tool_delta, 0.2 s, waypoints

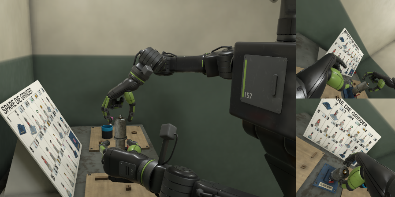R -90 259 904, 1 100 1, -100 1 -8, 50, tips 15 14 124, 23 79 125, 7 80 125, -10 40 66, -21 40 60. L -69 253 655, -15 0 99, 99 0 15, 25, tips 15 -19 124, 15 -74 125, 7 -43 74, -10 -40 66, -21 -39 59. Base. Camera 415, 0 20 98, 100 -2 0

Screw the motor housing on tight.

R498499500500499451501t500499500i500501500m500500500r500500500l500500500 L501501501500500500499t500501500i500499500m500500500r500500500l500500500 B500500500
